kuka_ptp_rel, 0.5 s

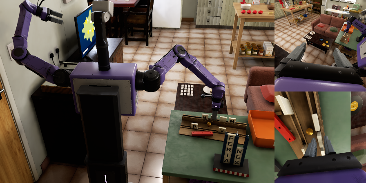R joints 105 24 -56 93 90 -59 9, 274 -645 73, 0 0 -100, 98 -18 0, 27. L joints 148 71 70 70 117 110 -90, 480 378 652, 37 -82 -43, -93 -34 -13, 94. Torso joints 820. Base. Camera -1214 -348 1148, 85 12 -52, 12 -99 -3

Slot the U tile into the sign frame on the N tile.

R: PTP_REL {A1 0.15, A2 0.03, A3 -0.10, A4 -0.03, A5 -0.30, A6 -0.15, A7 0.28}
R: GRIP(0.3)
